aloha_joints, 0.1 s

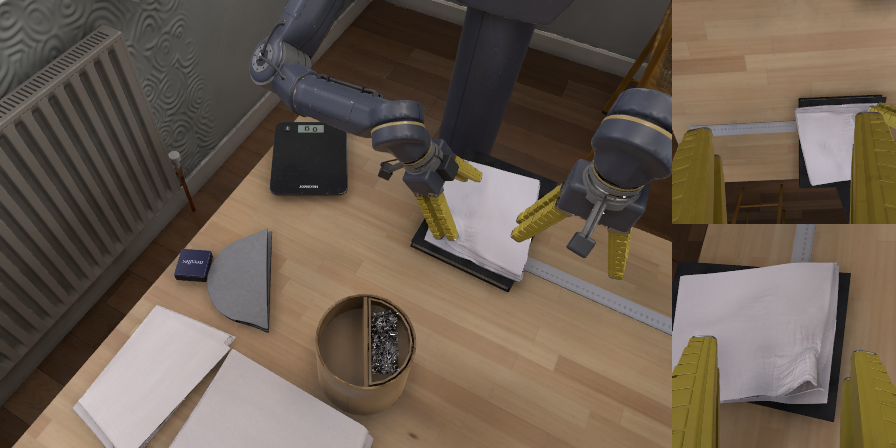R joints 43 18 -65 108 98 -94 13, 414 100 100, -21 55 -81, 98 7 -21, 106. L joints 82 52 -83 113 124 -114 101, 532 281 256, 0 0 -100, 5 -100 0, 110. Camera 1060 189 914, -50 -28 -82, -49 87 0
[1.436, 0.904, -1.442, 1.976, 2.159, -1.984, 1.764, 1.00, 0.752, 0.306, -1.129, 1.889, 1.708, -1.642, 0.225, 0.96]

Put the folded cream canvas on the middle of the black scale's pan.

[1.437, 0.904, -1.443, 1.976, 2.159, -1.984, 1.765, 1.00, 0.828, 0.313, -1.110, 1.910, 1.776, -1.675, 0.301, 0.68]
